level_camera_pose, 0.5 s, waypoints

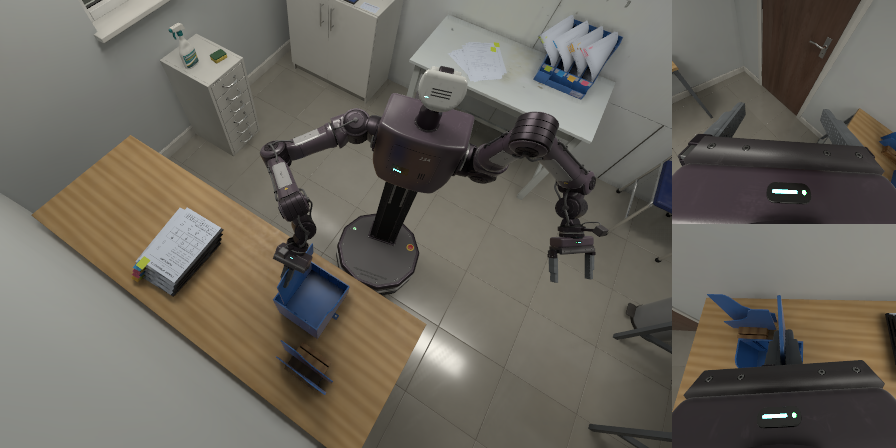R -131 1086 330, -31 71 -63, -90 0 44, 4. L 742 964 320, 6 50 -86, -99 -10 -13, 110. Base. Camera 2256, 3 89 45, 100 -3 0
R467772332469571437410500544004 L686741330506550414401490487110 B500500500

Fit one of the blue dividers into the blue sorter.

R469808331461570441417500555000 L686741330506550413401490487110
